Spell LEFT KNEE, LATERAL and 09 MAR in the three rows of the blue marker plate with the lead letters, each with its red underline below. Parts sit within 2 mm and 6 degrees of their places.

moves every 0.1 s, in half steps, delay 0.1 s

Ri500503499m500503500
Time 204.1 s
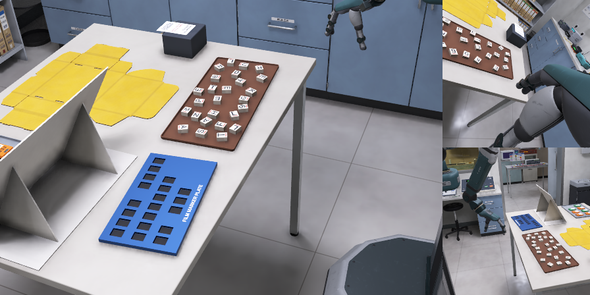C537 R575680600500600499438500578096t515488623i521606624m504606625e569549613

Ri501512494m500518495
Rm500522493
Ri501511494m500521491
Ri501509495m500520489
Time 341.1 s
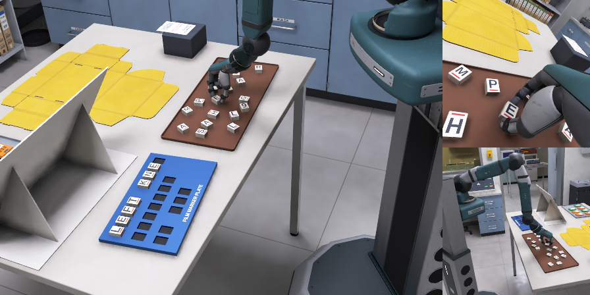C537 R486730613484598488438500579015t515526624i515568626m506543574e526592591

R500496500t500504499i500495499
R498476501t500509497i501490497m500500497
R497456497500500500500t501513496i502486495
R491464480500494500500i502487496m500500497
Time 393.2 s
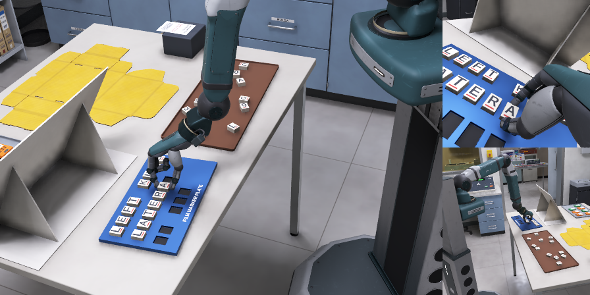C537 R454728515491595469404500527014t515526624i515565626m507545563e510595531

Rt500495500i500505500
hold
hold
hold
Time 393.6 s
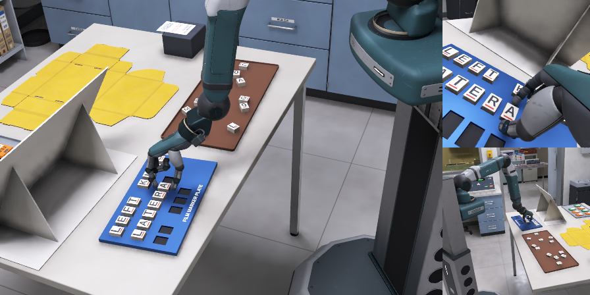C537 R454728515491595469404500527021t515521624i515570625m507545563e510595531

R500498500
R500482500
R502468505t500501500i500501500m500499503
R513474525500504500500m500498507
R527488549500508500500i500501500m499498507
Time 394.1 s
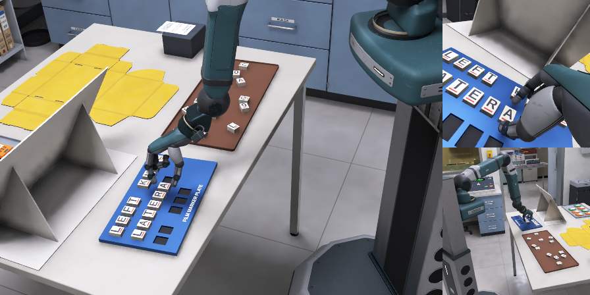C537 R454725516491595469404500527022t515521624i515571625m507545563e511591531

R543494580500514500500m499499507
R556496600502520499500m499500505
R566498606502522499500m500500502
R570500607502524499500m500501502
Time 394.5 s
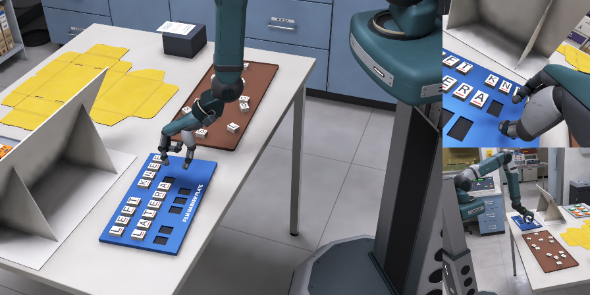C537 R461723528488595470406500535020t515522624i515572625m506543571e512587540

R570502602502524499500
R571502598502524499500
R570500591502524499500
R570500587501524497500
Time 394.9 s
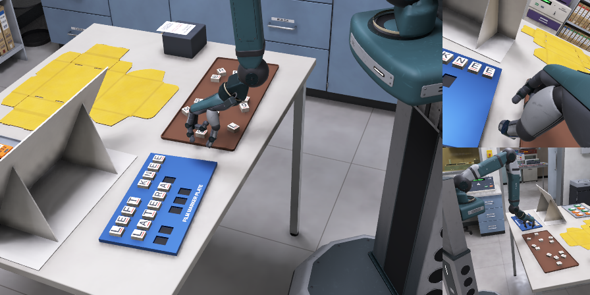C537 R478723553483595473415500553021t515522624i515572625m506543574e513586555

R565502580501522497500
R559504572502522499500
R550510557502518499500
R537514543502512499500
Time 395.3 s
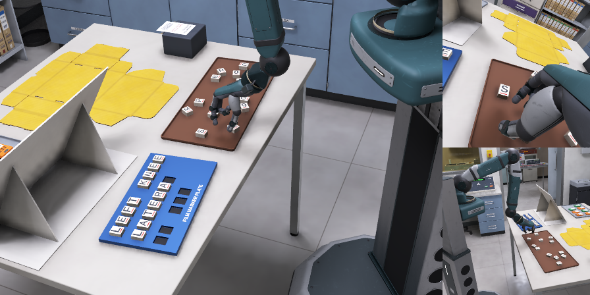C537 R492723570480595477425500567021t515522624i515572625m506544574e517586569

R521510528502508499500
R511506515
R506502508500502500500
hold
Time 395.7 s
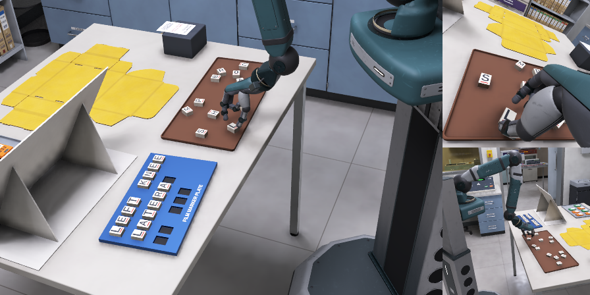C537 R497725576479595479430500571021t515522624i515572625m506544574e518589575

R500500500
hold
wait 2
R500516500t500504500i500495500
R500530500
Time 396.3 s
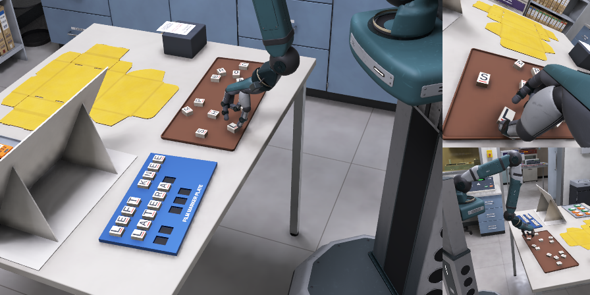C537 R498725576478595479430500572021t515522624i515572625m506544574e518589575

R500524500t500504500i500495500
Rt500503501i500494500
Rt500503501
R501496502t500501500i500497499
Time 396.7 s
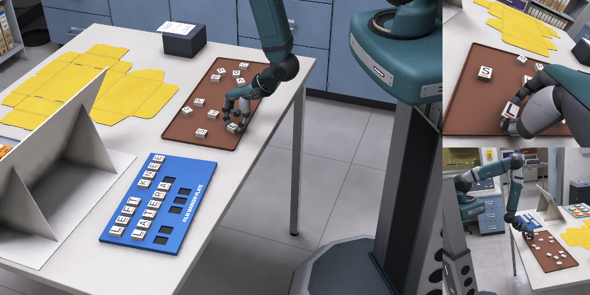C537 R498730576478595479430500572015t515526624i515567626m506544574e517594576

R500476500t500506498i501493498m500500499
R498456496500498500500t501512496i502489496m500500497
R487464486500494500500t501513496i502488496
R472482471500488500500t501514497i502487497m500500497
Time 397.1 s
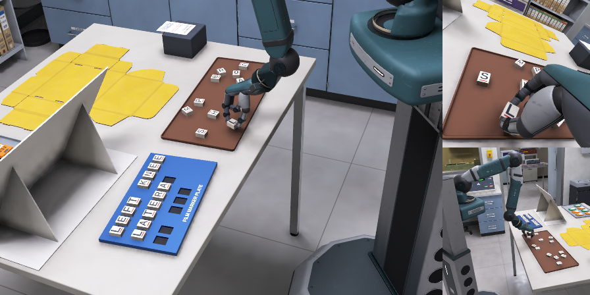C537 R498725576478595479430500571013t515526624i516565625m506544573e518589575

R452492452499482498500m500500497
R437496434499478498500t501513497m500500497
R427496421500474500500i501487496m500500497
R422498410500472500500
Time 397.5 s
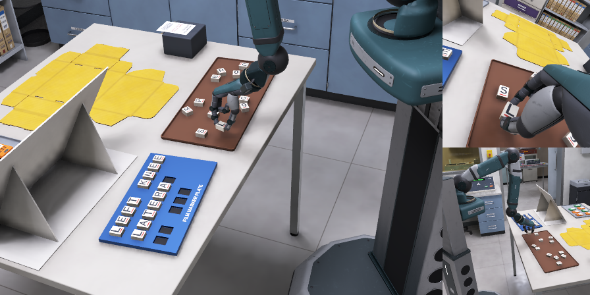C537 R488722567482596477422500562012t515527624i516565626m506544569e516585565

R421500402500472500500m500500497
R420500396500472500500
R423500392500472500500m500500497
R428502394501474502500
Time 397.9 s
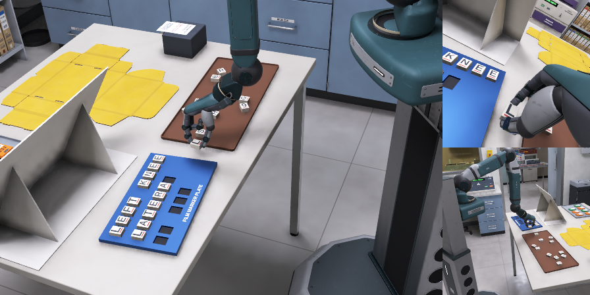C537 R471722546488596474410500544012t515527624i515565625m506544565e513585550

R441508408499480503500
R458512427498486501500m500501499
R474510452500490500500
R486506473500494500500
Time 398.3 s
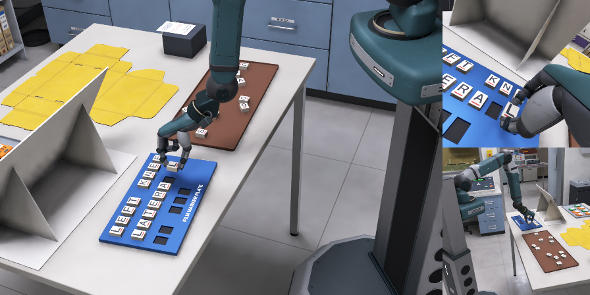C537 R458724527491596473405500530012t515527624i515565625m506544563e511588537

R494502487
hold
R502500499
hold
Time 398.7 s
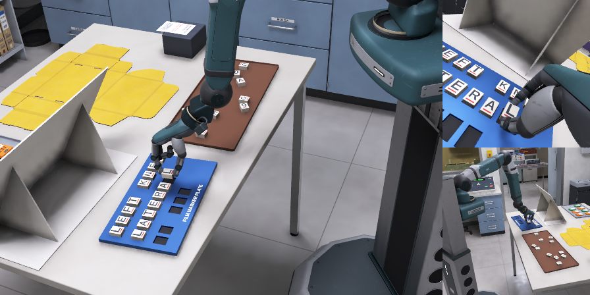C537 R456725523492596473404500527013t515527624i515565625m506545563e511590535

R500502500
R500508500
R500516500
R500514500
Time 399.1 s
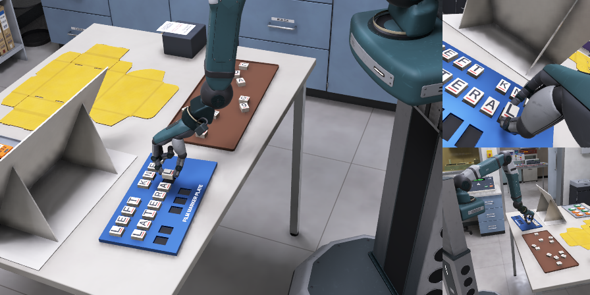C537 R457725523492596473404500527013t515527624i515565625m506545563e511590535

R500508500
R500506500
R500506500
R500504500
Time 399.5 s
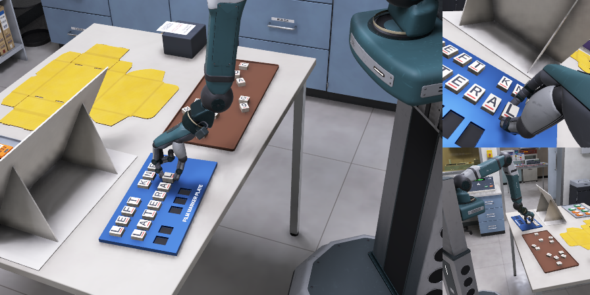C537 R457728523492596473404500527013t515527624i515565625m506545563e510593535

hold
hold
Rt501510498i502490498
Rt500503499i500497499
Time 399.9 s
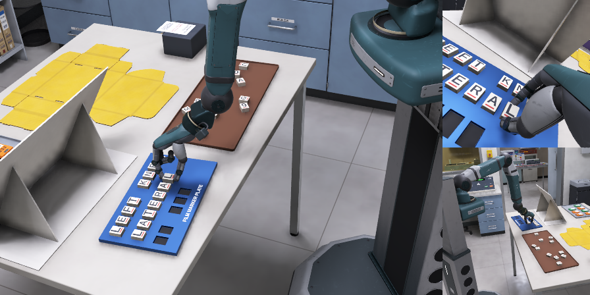C537 R457728523492596473404500527013t515527624i515565625m506545563e510593535

Rt500499500i500501500
Rt500497500i500503500
Rt500495500i500505500
Rt500494500i500506500m500499505
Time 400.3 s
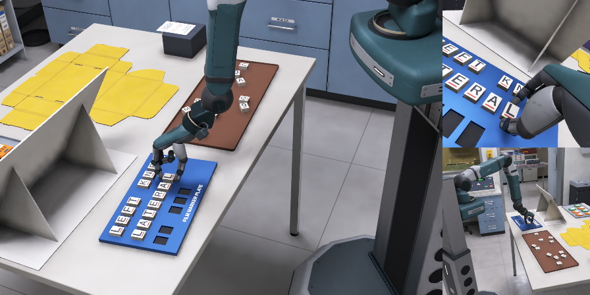C537 R457728523492596473404500527016t515525624i515567626m506545563e510593535

Rt500494500m500498507
Rm500498507
R498498501m500500506
R500484500t499500500m500501504
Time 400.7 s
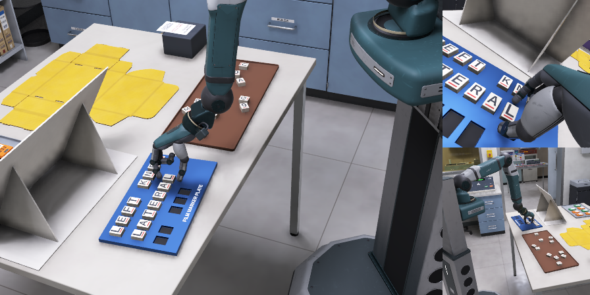C537 R457728523492596473404500527023t515519624i515573626m506543570e510593535

R502470504t500502500m500500502
R509472525500504500500t500503500i500499500m500500502
R517486552498512501500
R526494582498520501500
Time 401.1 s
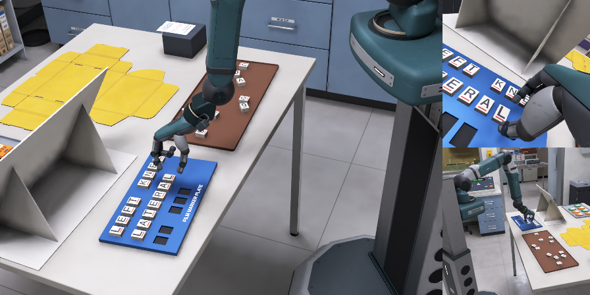C537 R458723527491596473405500530022t515521624i515573626m506543574e511589536

R536498604496526502500
R543498614496530502500
R545500618496532502500
R542500617496532502500
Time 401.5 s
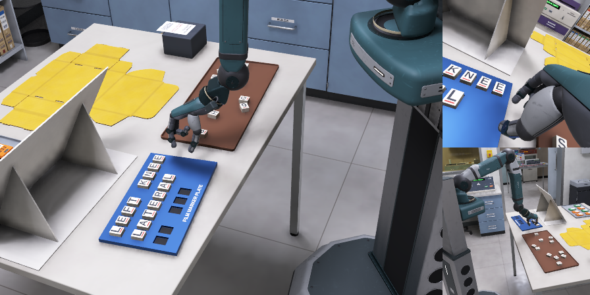C537 R466723549484595473413500549021t515522624i515572626m506543574e512587549

R543502614498532501500
R543500614499532503500
R542500613499532503500
R541502611499532503500
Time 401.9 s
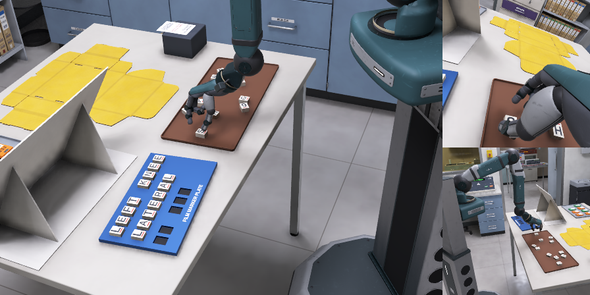C537 R474723573476594475427500568021t515522624i515572626m506543574e515587565

R541502611497532503500
R541500611499532503500
R540500613499530503500
R541500615499532503500
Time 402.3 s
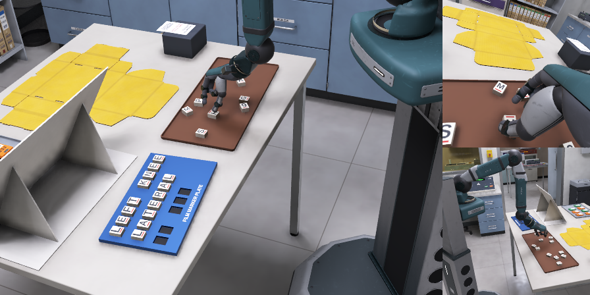C537 R483723597469593480445500583021t515522624i515572626m506543574e521587580

R541500615499532503500
R543500619499530503500
R546500620499530503500
R547502619500530504500
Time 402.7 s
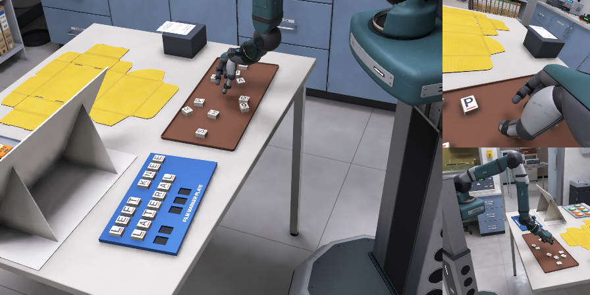C537 R491723622462592486466500594021t515522624i515572626m506543574e530588594

R547504615500528504500
R542508597499522503500
R534510575501516502500
R524510548501510502500
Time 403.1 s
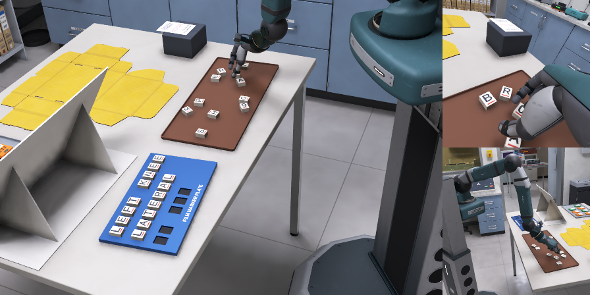C537 R499724644458591493484500599021t515522624i515572626m506543574e540591605

R512506527501506502500
R508502512
hold
hold
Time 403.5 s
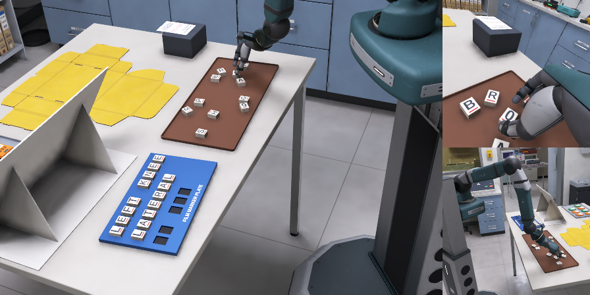C537 R502725649457590495488500599021t515522624i515572626m506543574e543593608

hold
R500516500t500504500i500494500
R500532500
R500524500t500504500i500493499
R500508500500500500500t500504500i500495499
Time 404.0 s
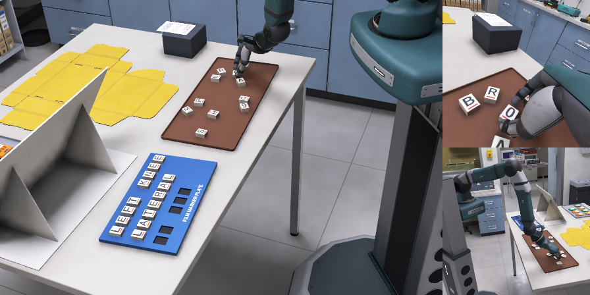C537 R502729649457590495488500599016t515524624i515568626m506543574e542597609

Rt500501500i500498500
R500496500t500505499i501494499m500500499
R500476500t500510497i501489497m500500497
R498456496t501513497i502486496
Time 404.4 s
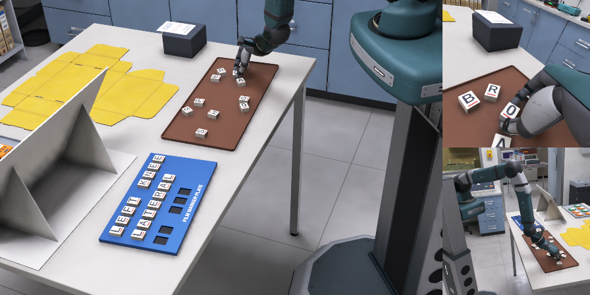C537 R502730649457590495488500599014t515525624i515566626m506543574e542597609

R491464471500494500500t501512497i502487496m500500497
R483482442500490500500t501513497i502487496m500500497
R471492412500484500500m500500497
R464496387500478500500m500500497
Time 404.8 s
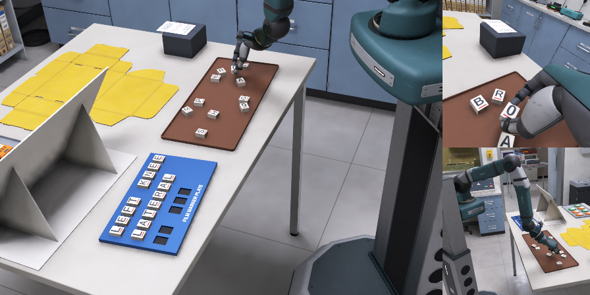C537 R500723643457590493484500599013t515526624i516564625m507543570e541590605

R463498374500474500500
R466500371500474500500t502513497m500500497
R466500372498474501500
R466500377498472501500m500500497
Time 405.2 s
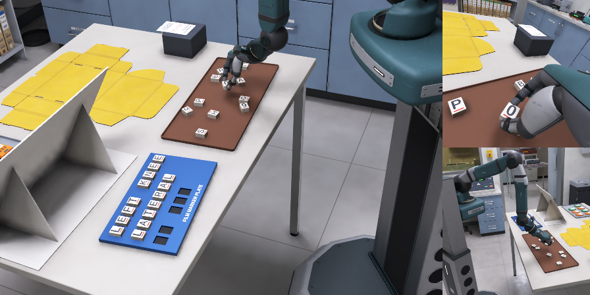C537 R493722618459590486467499594013t515526624i515564625m507543567e531588595

R468500381500472500500
R469500382498472501500
R469500387498472501500m500501499
R468500390498472501500
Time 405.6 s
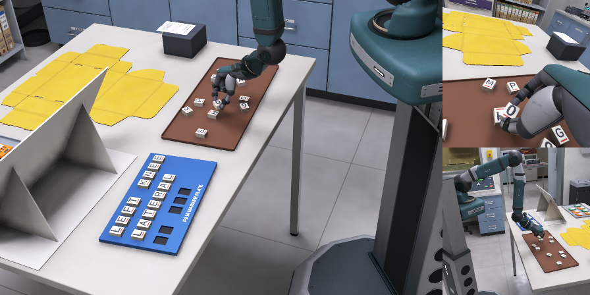C537 R487722592463590478448500586013t515526624i515564625m507543564e522588582

R469500389498472501500
R468500390498472501500
R467500392500472500500
R466500390500472500500
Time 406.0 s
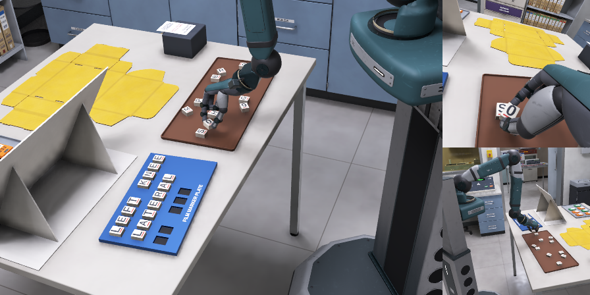C537 R481722569468590471432499573013t515526624i515564625m507544563e515588566

R464500387498472501500
R463500385498472501500
R462498383500472500500
R461498379499472498500
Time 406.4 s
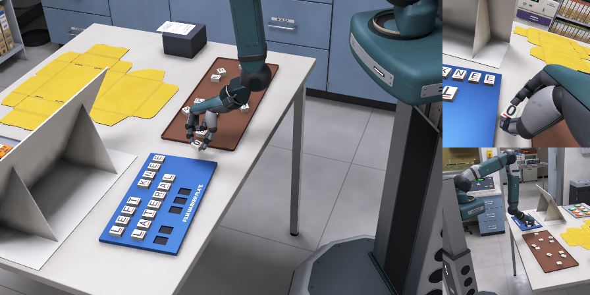C537 R473722545475590465418499557013t515526624i515564625m507544563e512588550

R460500373500472500500
R460500369498472501500
R461498362498472501500
R463498356500472500500
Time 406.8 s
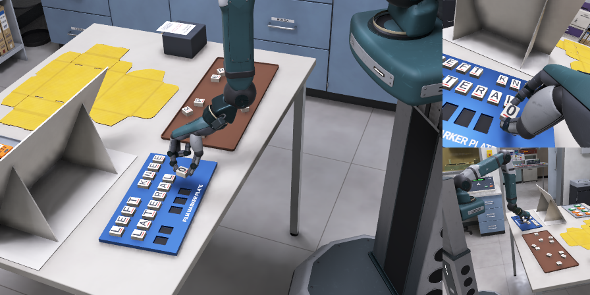C537 R465722518483590460408500539013t515526624i515564625m507544563e512589532

R467500355500472500500
R471502359500474500500
R479508380498480501500
R486512405498486501500
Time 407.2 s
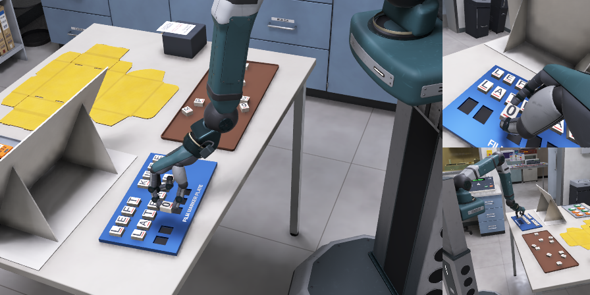C537 R458723488492590458402500518013t515526624i515564625m507544563e514592516

R492510438498490501500
R496506467500494500500
R499502487
hold
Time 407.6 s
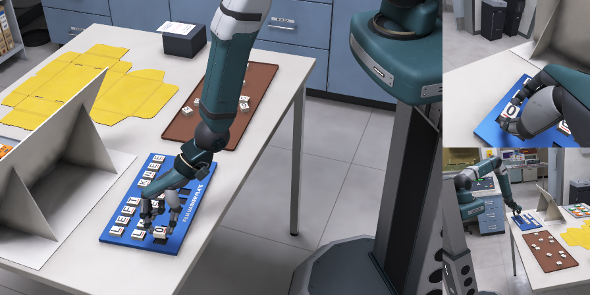C537 R456725473495590457401500511013t515526624i515564625m507544563e516596509

hold
R500510500494506501500
R499516503487510501500
R499514503492508501500
